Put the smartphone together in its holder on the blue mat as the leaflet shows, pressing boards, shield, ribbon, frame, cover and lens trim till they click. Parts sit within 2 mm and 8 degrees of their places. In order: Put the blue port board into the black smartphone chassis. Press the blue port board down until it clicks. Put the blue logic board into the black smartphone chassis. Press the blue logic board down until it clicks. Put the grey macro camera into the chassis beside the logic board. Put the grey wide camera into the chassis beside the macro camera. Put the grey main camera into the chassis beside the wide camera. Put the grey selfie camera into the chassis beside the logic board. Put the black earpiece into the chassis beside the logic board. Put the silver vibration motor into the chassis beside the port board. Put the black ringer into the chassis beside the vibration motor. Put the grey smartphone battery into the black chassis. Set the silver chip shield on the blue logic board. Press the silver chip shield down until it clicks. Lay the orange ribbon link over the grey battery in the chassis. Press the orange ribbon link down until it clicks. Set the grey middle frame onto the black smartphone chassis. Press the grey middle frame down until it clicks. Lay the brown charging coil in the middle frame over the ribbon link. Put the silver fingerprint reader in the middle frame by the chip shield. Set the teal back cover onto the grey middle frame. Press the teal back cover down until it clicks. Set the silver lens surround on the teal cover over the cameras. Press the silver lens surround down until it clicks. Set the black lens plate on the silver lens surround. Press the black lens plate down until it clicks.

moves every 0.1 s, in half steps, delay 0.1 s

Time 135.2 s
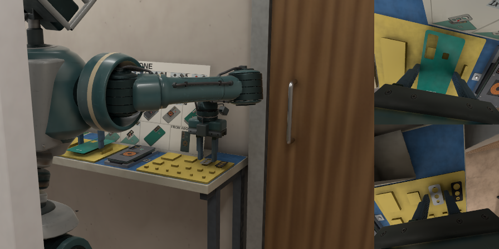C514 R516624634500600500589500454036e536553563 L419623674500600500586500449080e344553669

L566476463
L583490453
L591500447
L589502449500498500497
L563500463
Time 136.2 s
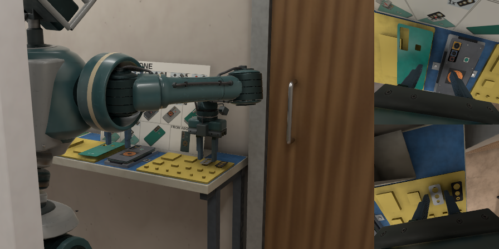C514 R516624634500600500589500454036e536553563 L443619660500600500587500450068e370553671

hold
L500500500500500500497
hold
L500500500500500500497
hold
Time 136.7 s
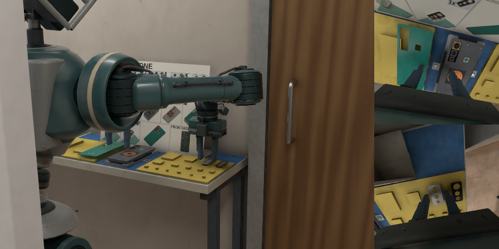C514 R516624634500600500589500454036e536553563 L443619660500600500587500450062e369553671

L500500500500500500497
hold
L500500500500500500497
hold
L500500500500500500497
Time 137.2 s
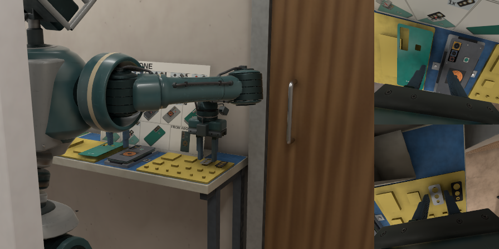C514 R516624634500600500589500454036e536553563 L443619660500600500587500450053e369553671

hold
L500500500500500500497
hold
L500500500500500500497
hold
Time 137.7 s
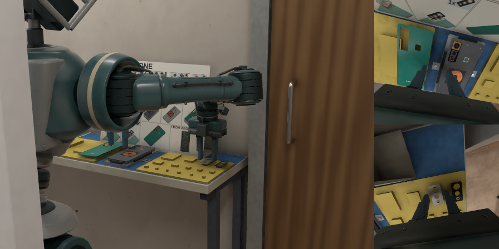C514 R516624634500600500589500454036e536553563 L443619660500600500587500450044e369553671

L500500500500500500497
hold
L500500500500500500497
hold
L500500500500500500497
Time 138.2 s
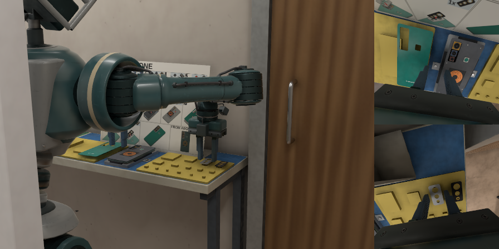C514 R516624634500600500589500454036e536553563 L443619660500600500587500450038e369553671

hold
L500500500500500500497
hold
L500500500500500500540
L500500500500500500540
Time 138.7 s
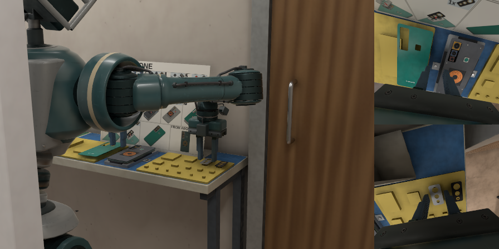C514 R516624634500600500589500454036e536553563 L443619660500600500587500450032e369553671

L500500500500500500540
L500500500500500500540
L500500500500500500534
hold
hold
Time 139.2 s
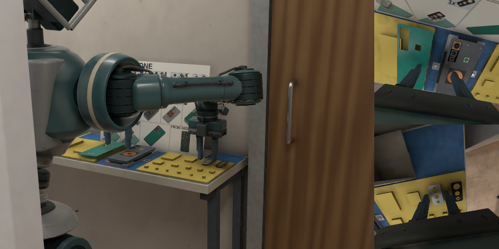C514 R516624634500600500589500454036e536553563 L443619660500600500587500450077e369553671

hold
hold
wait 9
L496496510501500499500
L493492523
L488492543503500494500
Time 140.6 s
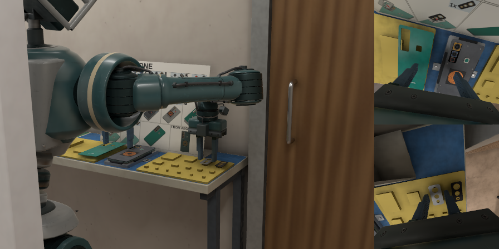C514 R516624634500600500589500454036e536553563 L443619661500600500587500450088e369553671

L485496559504498493500
L481504566504498493500
L481512563504500493500
L484514553503500494500
L488514540503500494500
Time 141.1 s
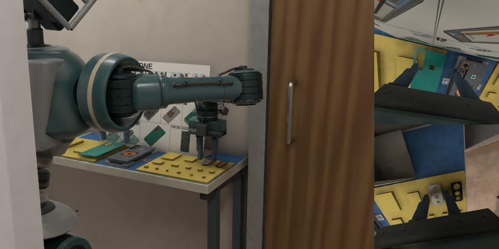C514 R516624634500600500589500454036e536553563 L439619675506600503587496451088e361554671

L493512529
L494510519
L496508513
L497508506501500499500
L499506501
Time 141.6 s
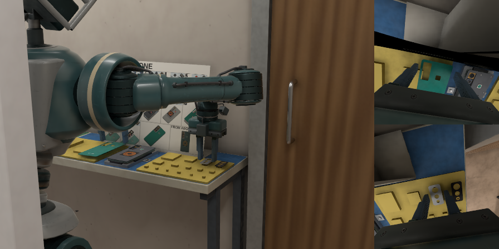C514 R516624634500600500589500454036e536553563 L437622682509600504587494451088e358555671

L499504501
hold
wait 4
L501500499500500500497
L501502499
L501508499
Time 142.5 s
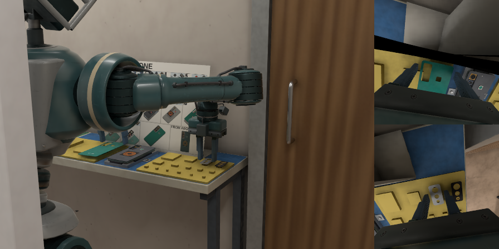C514 R516624634500600500589500454036e536553563 L437622682509599504587494451088e358556671

L500512500
L500510500
hold
hold
L500500500500500500497
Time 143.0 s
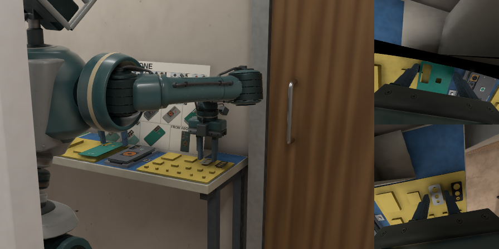C514 R516624634500600500589500454036e536553563 L437624682509599504587494451085e358557671

hold
L500500500500500500497
hold
L500500500500500500497
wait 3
L499492501
